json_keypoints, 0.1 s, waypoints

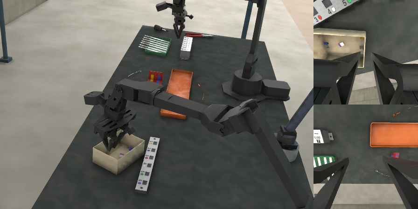R 387 -627 1007, -1 0 -100, 2 100 0, 66. L 572 198 916, 15 -8 -99, 50 86 1, 20. Camera 450 1139 1579, 0 -88 -48, -99 -5 9
{"right": {"points": [388.6, -626.7, 1127.3, 386.1, -669.7, 1007.3, 388.2, -583.7, 1007.3]}, "left": {"points": [553.6, 207.5, 1034.5, 581.8, 215.6, 916.5, 561.4, 180.7, 916.1]}}

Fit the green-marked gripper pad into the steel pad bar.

{"right": {"points": [388.7, -626.6, 1127.2, 386.4, -669.4, 1007.2, 388.5, -583.4, 1007.3]}, "left": {"points": [554.9, 206.7, 1033.9, 585.0, 213.7, 916.2, 564.4, 178.9, 915.8]}}
